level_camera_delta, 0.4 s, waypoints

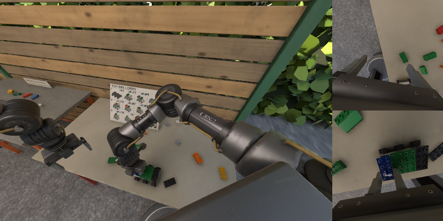R -153 637 198, 0 100 0, 96 0 -26, 30. L -419 517 219, 0 100 0, 63 0 78, 110. Base. Camera 708, 0 69 72, 100 0 0

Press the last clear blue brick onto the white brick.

R500502500500501499515 L499500501500500500500 B500500500
